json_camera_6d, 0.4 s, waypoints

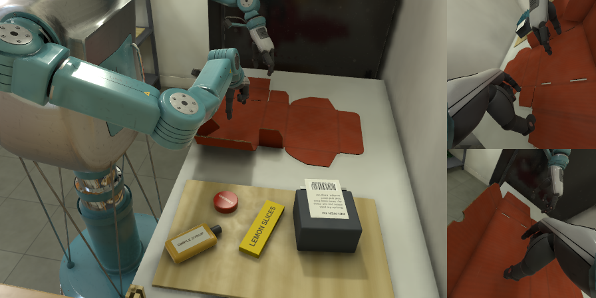R 41 -125 1148, 0 78 62, 49 -54 68, 53, tips 15 0 125, 15 93 126, 6 44 74. L 132 -266 1286, 6 81 59, -49 -49 72, 41, tips 15 -8 117, 15 -85 118, 6 -43 74. Base. Camera 675, -1 -78 -63
{"right": {"position": [0.041, -0.125, 1.148], "rotation": [-0.869, -0.306, 0.388, 0.494, -0.545, 0.678], "gripper": 0.053, "thumb": [0.015, 0.000, 0.125], "index": [0.015, 0.093, 0.126], "middle": [0.006, 0.044, 0.074]}, "left": {"position": [0.132, -0.266, 1.286], "rotation": [-0.870, 0.330, -0.366, -0.489, -0.491, 0.721], "gripper": 0.041, "thumb": [0.015, -0.008, 0.117], "index": [0.015, -0.085, 0.118], "middle": [0.006, -0.043, 0.074]}, "base": [0.000, 0.000, 0.000]}

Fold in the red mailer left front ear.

{"right": {"position": [0.042, -0.090, 1.178], "rotation": [-0.869, -0.304, 0.391, 0.495, -0.548, 0.674], "gripper": 0.054, "thumb": [0.016, 0.001, 0.124], "index": [0.016, 0.094, 0.125], "middle": [0.006, 0.044, 0.074]}, "left": {"position": [0.058, -0.298, 1.287], "rotation": [-0.997, 0.060, -0.055, -0.080, -0.607, 0.791], "gripper": 0.041, "thumb": [0.016, -0.008, 0.117], "index": [0.015, -0.085, 0.119], "middle": [0.006, -0.043, 0.075]}, "base": [0.000, 0.001, 0.000]}
